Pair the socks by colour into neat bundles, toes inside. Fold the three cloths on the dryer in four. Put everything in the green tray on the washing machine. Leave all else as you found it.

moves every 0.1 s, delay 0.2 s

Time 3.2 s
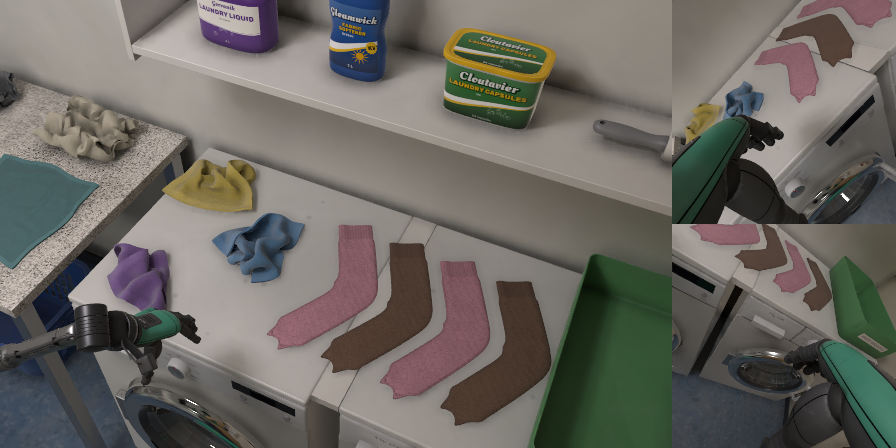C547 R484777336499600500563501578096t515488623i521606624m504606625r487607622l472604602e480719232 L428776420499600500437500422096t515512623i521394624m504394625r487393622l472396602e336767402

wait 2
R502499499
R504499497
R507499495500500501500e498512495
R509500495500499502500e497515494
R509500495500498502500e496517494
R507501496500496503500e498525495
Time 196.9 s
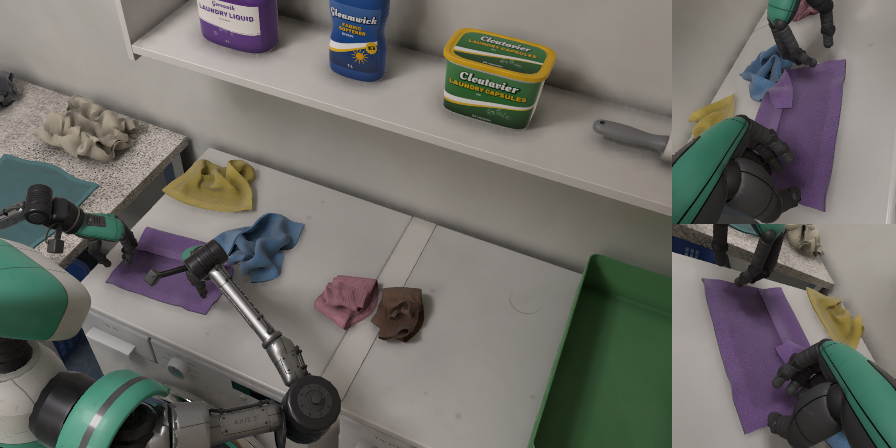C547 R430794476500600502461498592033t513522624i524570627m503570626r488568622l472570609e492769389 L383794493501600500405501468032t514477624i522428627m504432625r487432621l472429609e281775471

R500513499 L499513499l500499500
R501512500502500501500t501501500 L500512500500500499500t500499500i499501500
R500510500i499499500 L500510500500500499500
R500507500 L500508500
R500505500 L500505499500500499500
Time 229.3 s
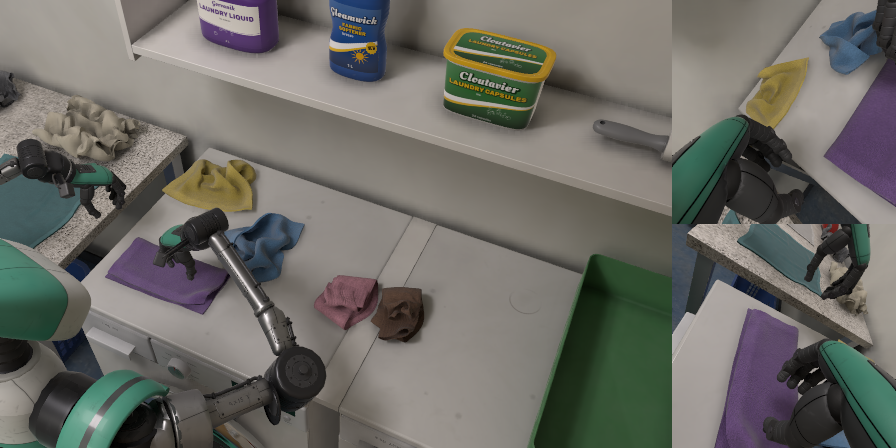C547 R419788484500600500425500566041t515519624i521575625m504575625r488575622l473578609e485769406 L375780523500600500423500436034t515478624i521429626m504428625r487428622l472426609e281758476

R489507508500492500500 L512500529
R490508507500492500500 L513501529
R491509507501493501500 L514503529
R492510506501493501500 L515505528
R492512505500494501500 L516507528
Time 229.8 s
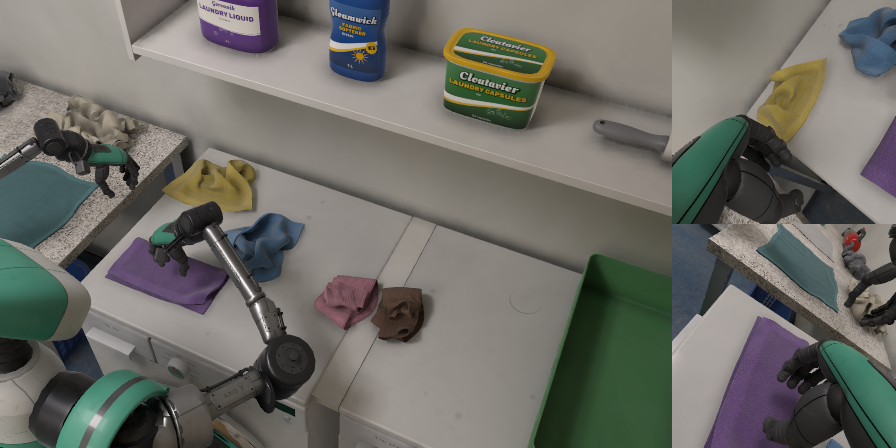C547 R414792488500600499415500553041t515519624i521575625m504575625r488575622l473578609e480770412 L380780538499600499422499437034t515478624i521429626m504428625r487428622l472426609e292759483

R493512505500494500500 L516507528
R494512504501495500500 L515508525
R495510503501496501500 L514508521
R496508502500497501500 L511507516
R498506501 L508505511
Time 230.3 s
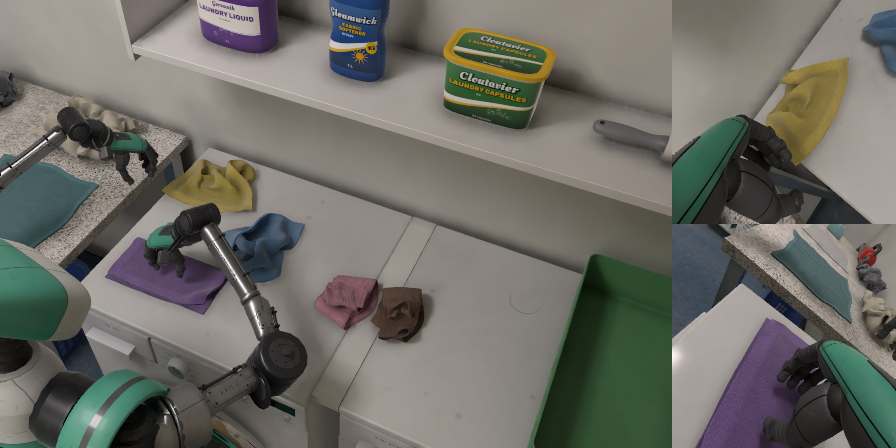C547 R410798491499600500410499544041t515519624i521575625m504575625r488575622l473578609e476773415 L388783552499600499422499437034t515478624i521429626m504428625r487428622l472426609e306760488

R499503500500499500500 L504503506
hold
L500499500
hold
R500500500
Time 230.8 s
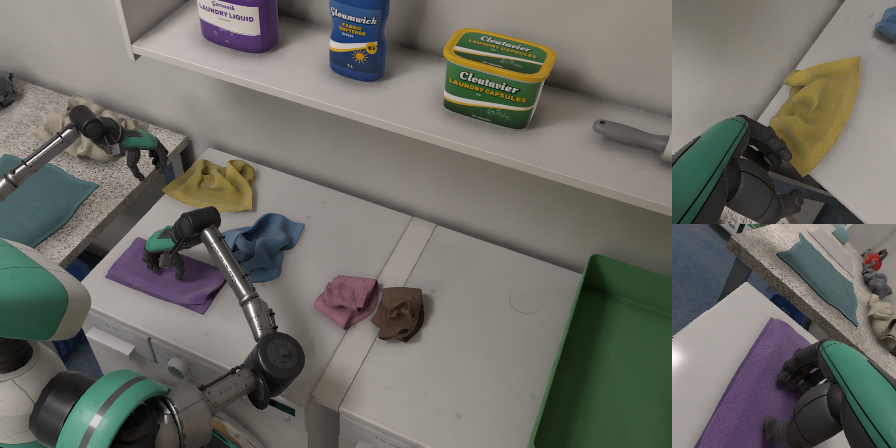C547 R409801492498600500409498541041t515519624i521575625m504575625r488575622l473578609e475775416 L391786557499600500422499437034t515478624i521429626m504428625r487428622l472426609e312760489

hold
hold
R499501501
R498502502501500501500
R497503502
R497503502501501501500
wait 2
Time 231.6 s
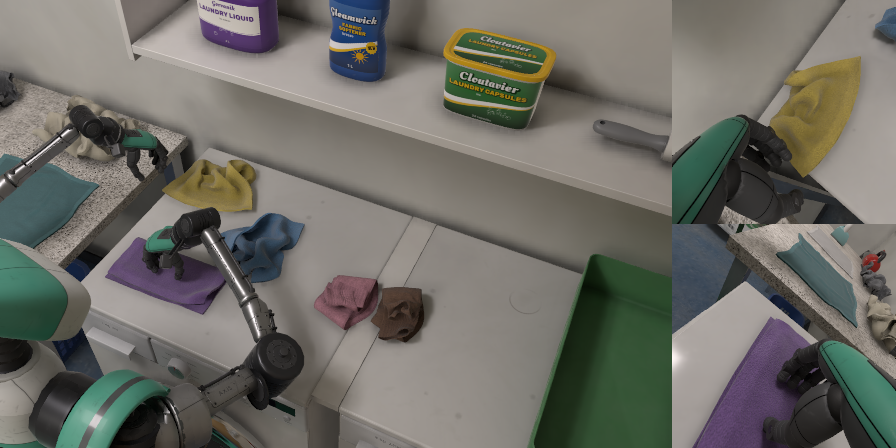C547 R408802493497600501409497541041t515519624i521575625m504575625r488575622l473578609e474776416 L391786557499600500422499437034t515478624i521429626m504428625r487428622l472426609e312760489

hold
R500502499
R500506499
R500508500
R500509500
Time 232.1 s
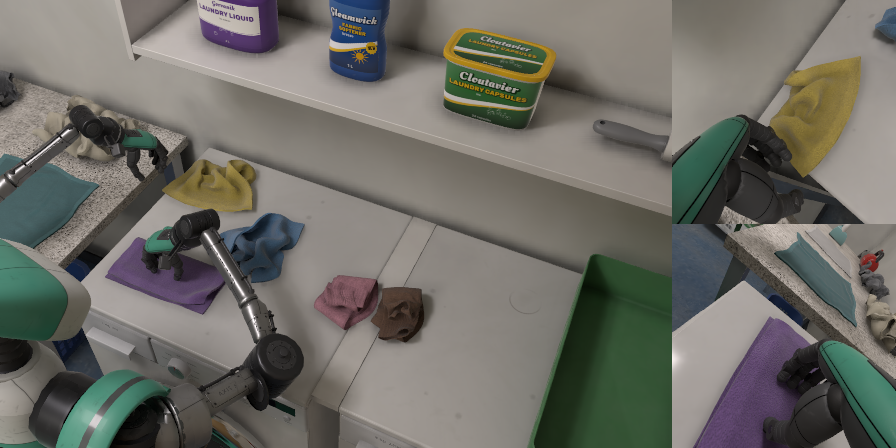C547 R408802493497600501409496541041t515519624i521575625m504575625r488575622l473578609e474776416 L391786557499600500422499437034t515478624i521429626m504428625r487428622l472426609e312760489

R500509500
R500507500
R500505500
hold
hold
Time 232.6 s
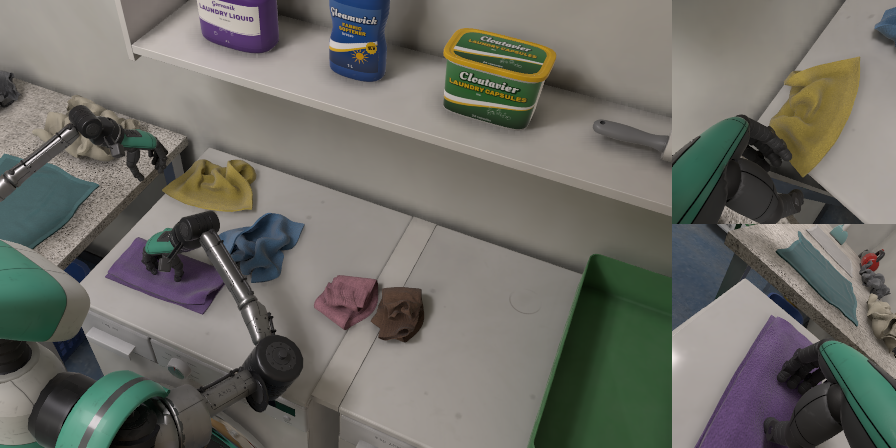C547 R408803493497600502409497542042t515518624i521575625m504575625r488575622l473578609e474776416 L391786557499600500422499437034t515478624i521429626m504428625r487428622l472426609e312760489

R500504500
hold
hold
Rm499500500
Rm499500501
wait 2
Rt500505500i500495500m500495500r500494500l500494500
R501504500m500494500
Ri500495500m500494500r500494500l500494500
Rt500505500i500495500m500494500r500494500l500495500
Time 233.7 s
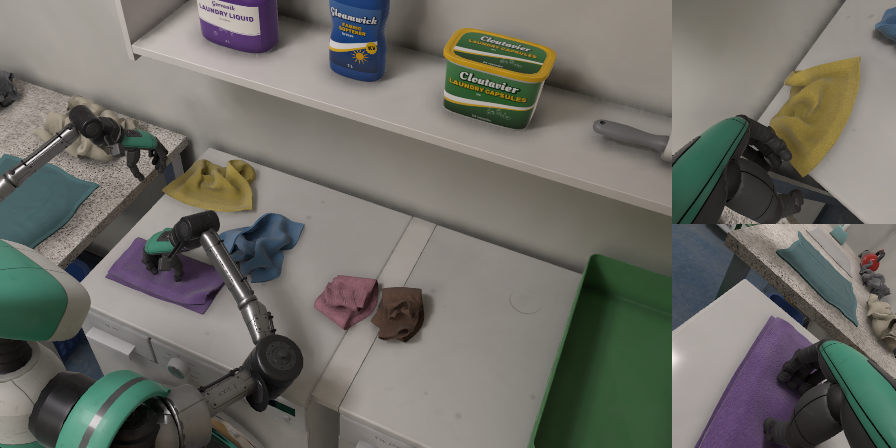C547 R407803493497600502409497541037t515520624i521572625m504571626r488571622l473573609e474776416 L391786557499600500422499437034t515478624i521429626m504428625r487428622l472426609e312760489

Ri500495500m500494500r500494500l500495500
Rt500505500i500495500m500494500r500494500l500495500
Rt501506500i500495500m500494500r500494500l500495500
Rt501506500i500495500m500494500r500494500l500495500
Rt501506500i500495500m500494500r500494500l500496500
